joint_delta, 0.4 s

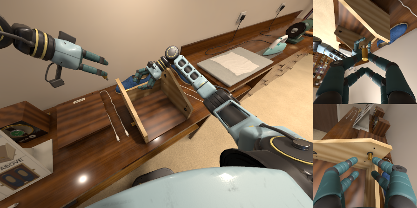R joints 55 25 -37 70 100 -87 -1, 554 -55 210, -10 84 -53, 89 32 33, 31, tips 19 -24 131, 19 24 131, -19 23 131, -19 -23 131. L joints 121 54 -98 112 -64 54 101, 487 65 376, 33 -62 -71, 76 62 -18, 6, tips 19 11 130, 19 -11 130, -19 -5 128, -19 5 128. Torso joints 753. Base. Camera 126 -21 592, 58 -17 -80, -29 -96 0

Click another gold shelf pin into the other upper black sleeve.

R471660525766402517376501t500500500i500501500m500500500r500500500 L439427518474431420159494t500468479i500544459m500536466r500464466 B500500500
